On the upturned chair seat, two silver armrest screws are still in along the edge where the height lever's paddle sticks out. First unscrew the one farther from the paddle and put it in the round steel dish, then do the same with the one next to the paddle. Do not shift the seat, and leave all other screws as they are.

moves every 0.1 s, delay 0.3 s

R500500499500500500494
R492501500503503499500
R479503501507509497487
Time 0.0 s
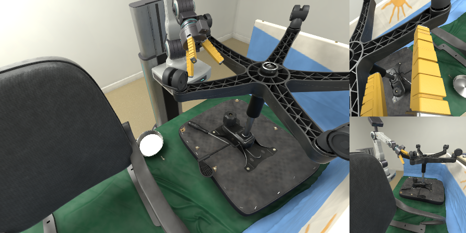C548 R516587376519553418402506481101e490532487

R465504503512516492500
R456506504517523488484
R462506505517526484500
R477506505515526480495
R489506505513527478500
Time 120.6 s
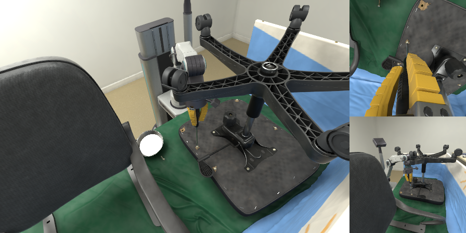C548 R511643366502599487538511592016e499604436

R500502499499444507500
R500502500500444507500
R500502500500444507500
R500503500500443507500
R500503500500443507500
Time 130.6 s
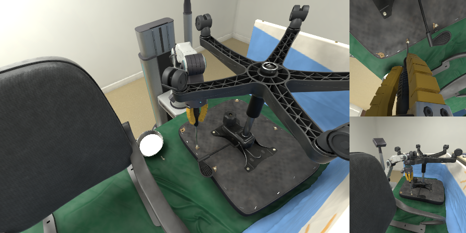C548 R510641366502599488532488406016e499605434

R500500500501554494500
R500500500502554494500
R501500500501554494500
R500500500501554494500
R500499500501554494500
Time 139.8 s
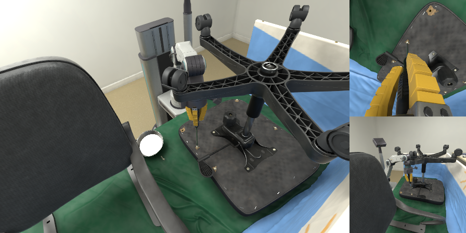C548 R511643366502599487506513599016e499604436

R500502500500444507500
R499502500500444507500
R499502500500444507500
R499502500500445507500
R499502500500445507500
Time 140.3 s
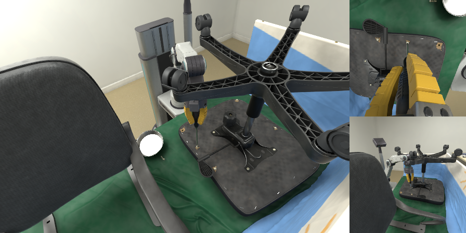C548 R511643366502599487417509555016e499605435

R499502500500444507500
R499502500500444507500
R499502500500444507500
R499502501500444507500
R499502501500444507500
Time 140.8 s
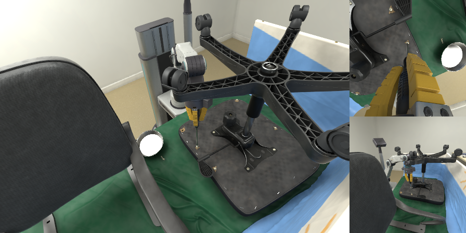C548 R511643366502599488410496456016e499605435

R499502500500445507500
R499502500500445507500
R499503500499444507500
R499503500499444507500
R499503500499444507500
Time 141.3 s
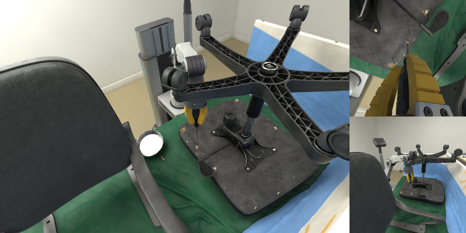C548 R511643366502599488492488401016e500605435

R499503500499444507500
R499503500498445507500
R499503499499448507500
R499503498500467504500
R499503499500488502500
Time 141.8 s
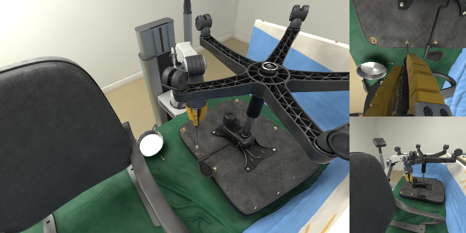C548 R511643366502599487583491444016e499605435

R499503499
hold
R499502499500501500500
R499498499500506499500
R499494500501513498500
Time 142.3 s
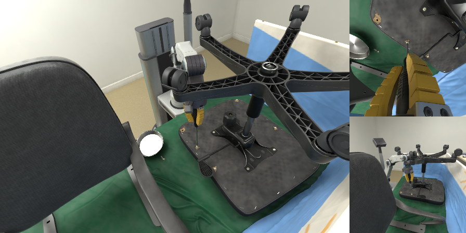C548 R511643366502599487599497491016e499604436

R499494500501530496500
R500497500502546494500
R500499500502552494500
R500500500502553494500
R500500500502554494500
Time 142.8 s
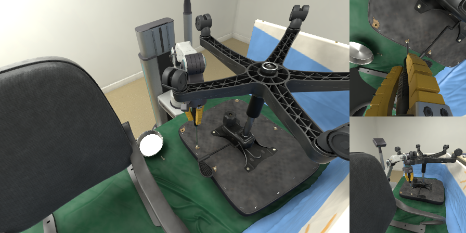C548 R510641366502599487594494468016e499605435

R500500500502554494500
R500500500502554494500
R500500500502554494500
R500500500502554494500
R500500500501554494500
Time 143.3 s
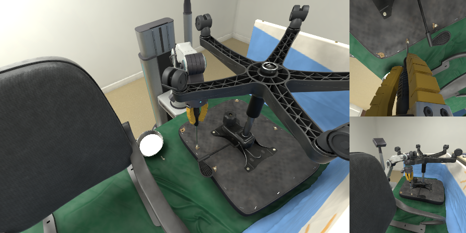C548 R510641366502599488523488403016e500606434

R500499500501554494500
R500499500501554494500
R500500500501554494500
R500500500501554494500
R500500500501554494500
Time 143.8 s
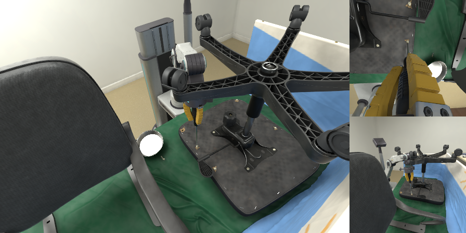C548 R510641366502599489429493430016e500606434

R500500500501554494500
R500500500501554494500
R501500500501554493500
R501500500501554493500
R500499500500554493500
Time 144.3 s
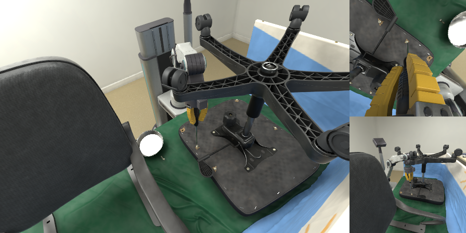C548 R510641366502599489403504524016e500606434

R499499499500554493500
R499499500501554493500
R500500500501554493500
R500500500501550493500
R500500500501532496500
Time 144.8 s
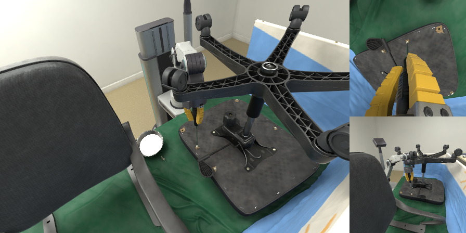C548 R511641366502599487461513591016e499605435

hold
hold
R500499500500500500500
hold
R500500500
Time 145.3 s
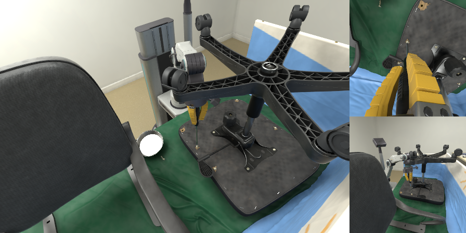C548 R511641366502599487538511592016e499605435

R500502499
R500503499
R500505499
R500506499500496500500
R500504499499477503500
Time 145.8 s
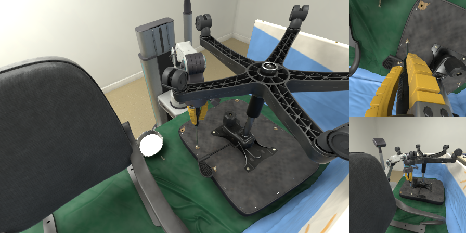C548 R511641366502599487538511592016e499605435

R500502500499457506500
R500502499499447507500
R500502499500444507500
R500502499500444507500
R500502500500444507500
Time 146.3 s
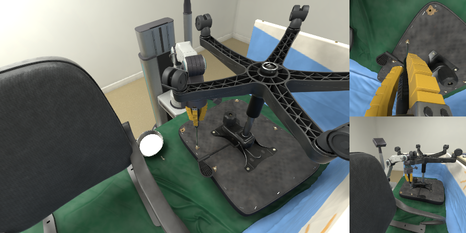C548 R511643366502599487516513598016e499604436

R500502500500443507500
R499502500500443507500
R499502500500444507500
R499503500500444507500
R499503500500444507500
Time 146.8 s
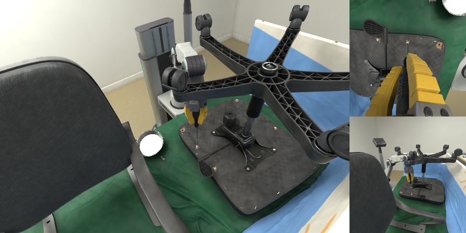C548 R511643366502599488417509555016e500605435

R499503500500443507500
R499503500500443507500
R499503500500444507500
R499503500500444507500
R499503500500444507500
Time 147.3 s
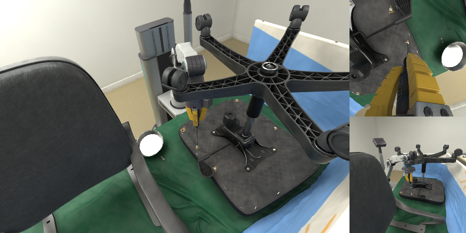C548 R511642366502599488410496457016e500605435

R499503500500444507500
R499503500499443507500
R499503500499443507500
R500503499499444507500
R500503499499444507500
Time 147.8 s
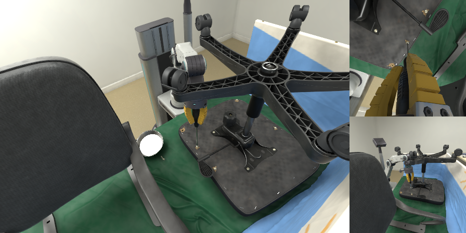C548 R511642366502599488492488401016e499605435

R500503499499443507500
R500503499498443507500
R500503499498448507500
R500503499499467504500
R500503499500487502500
